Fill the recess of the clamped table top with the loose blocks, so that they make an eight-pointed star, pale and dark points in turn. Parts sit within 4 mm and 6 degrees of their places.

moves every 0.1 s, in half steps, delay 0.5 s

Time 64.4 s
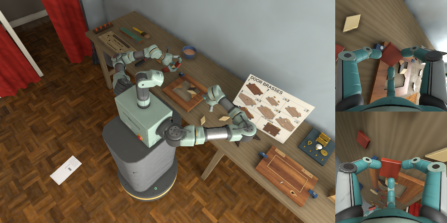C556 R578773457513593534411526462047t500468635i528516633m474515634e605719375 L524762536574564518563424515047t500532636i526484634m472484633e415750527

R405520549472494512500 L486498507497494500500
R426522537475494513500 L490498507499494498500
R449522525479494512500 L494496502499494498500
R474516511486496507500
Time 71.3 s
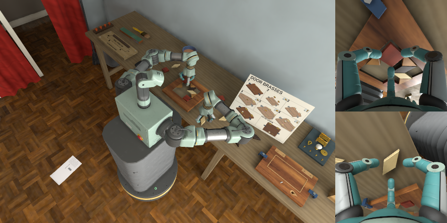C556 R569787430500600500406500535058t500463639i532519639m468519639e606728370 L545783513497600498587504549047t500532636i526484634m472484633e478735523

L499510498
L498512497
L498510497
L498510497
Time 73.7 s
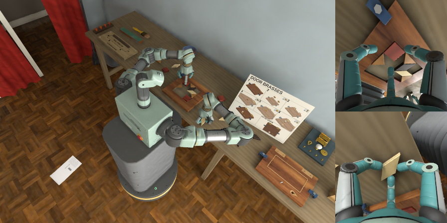C556 R569792430500600500407500536032t500472633i519512633m482511634e606732370 L540778517504600502586495550069t500542645i537478645m463478645e469734527

R482438551i495494496m505494496 L454498542500490500500
R474440579i497493497m504494497 L453498540498490501500
R466452602500502500500 L453500540498488501500
R462468614 L455500541500490503500
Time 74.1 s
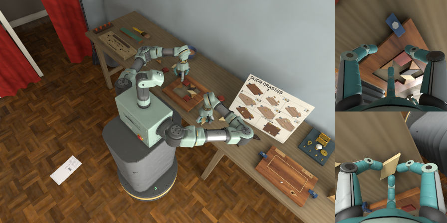C556 R569789430500600500407500536029t500471633i516512631m484511631e606730370 L532778524504600502583496556070t500543645i537478645m463478645e461733529

R461484619 L455500541500490503500
R461492619 L455498541500490503500
R463498618i498492497m503493497 L454500539500488500500
R463498618502502499500 L454502539500488500500
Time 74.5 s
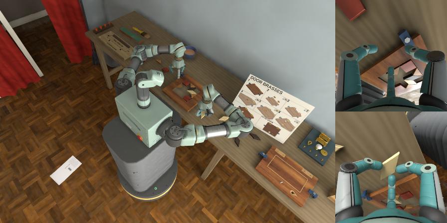C556 R567780439500600500407500536028t500471633i515512631m485511631e605725378 L526778530503600502580496560070t500543645i537478645m463478645e455733531

R463500618 L454504539500490500500e467512501
R461500619t500510494i498493498m501493498 L454506539500490503500
R463504618 L454510539500490503500
R463508618 L456514538500490503500
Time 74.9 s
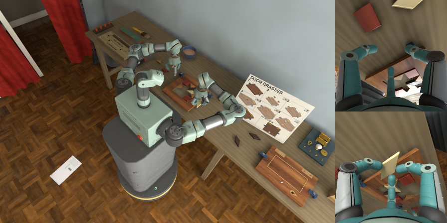C556 R560778460500600499407500537028t500471634i515512631m485511631e599722398 L518778538502600501576498565070t500543645i537478645m463478645e449732532

R466512612503502500500 L459520536500490500500
R468516601 L463522531500490500500
R475520576i500492498m501494498 L471522525500490500500
R484520550 L480516516501492502500
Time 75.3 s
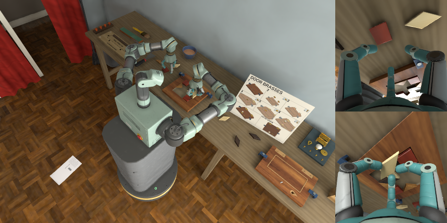C556 R553778483500600499407500538028t500470634i515511631m485510631e586721421 L509780546501600501571499570070t500543645i537478645m463478645e440734532

R493514525 L490510507501494502500
L496502501
hold
hold
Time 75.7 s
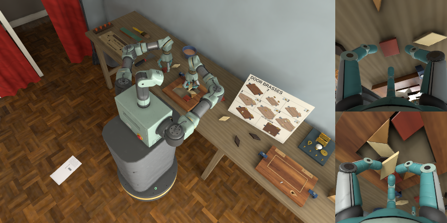C556 R548781501500600499408500538028t500470634i515511631m485510631e572723435 L503784552501600500567499574070t500543645i537478645m463478645e435735532

hold
hold
hold
R501496494i496493496m501494498 L502496496
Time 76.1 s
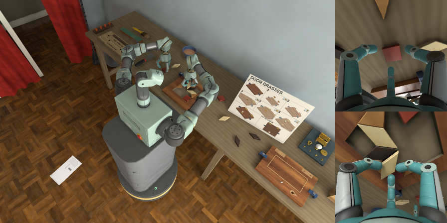C556 R547783505500600500408500538029t500470633i518510632m484510632e569724437 L502786553500600501565499576070t500543645i537478645m463478645e434736532

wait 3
L499496496
hold
hold
R499500496499502498500
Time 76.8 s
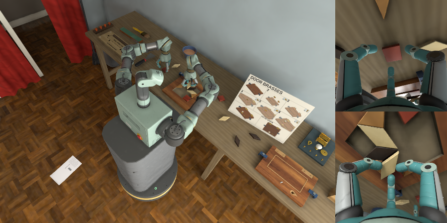C556 R547783505500600500408500538029t500470633i518510632m484510632e569724437 L502786553500600501565499576070t500543645i537478645m463478645e435736532

R498502497499502496500
R496506498501502494500
R496508498
R498510497500502497500
R500510497
R502510499500500500500
R502508499500498500500
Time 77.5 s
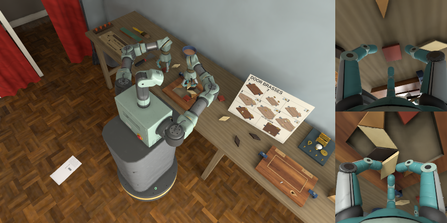C556 R547784505501600500408501539029t500470633i518510632m484510632e569724438 L502785553500600501565499576070t500543645i537478645m463478645e435736532

R502504499
hold
hold
hold
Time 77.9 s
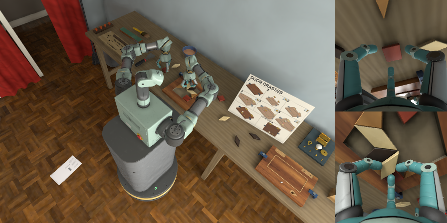C556 R546786505503600500408503540029t500470633i518510632m484510632e569725438 L502785553500600501565499576070t500543645i537478645m463478645e435736532

Rt500507496i498496498m501496499 L500514497498500501500t500495495i496503494m504503494
R499496496t500501500i500499500m500499500 L502532496498502501500t500495494
R499494496t500499501i501501500m499501500 L502538496t500495494i496502494m504503494
R500490497t500497504i503501500m498501500 L499530496t500496495i496502494m504502494
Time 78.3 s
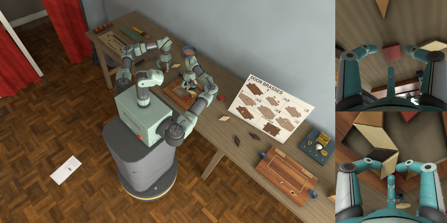C556 R547787505503600500408503539029t500470633i518510632m484510632e568726438 L502785553500600501565499576070t500543645i537478645m463478645e435736532

R500480497t500496505i504502500m496502500 L499516496i496502494m504502494
R502470496t500491510i515509508m484509508 Lt500498498i496502495m504502495
R507460493500506500500t500487509i515509511m484509511 Lt500499498i500500499m499500500
R516456489501512502500t500491506i514508511m485509511 Lt500498500i499501500m501501500
R535462483501516502500t500498502 Lt500499503i495503499m505503499
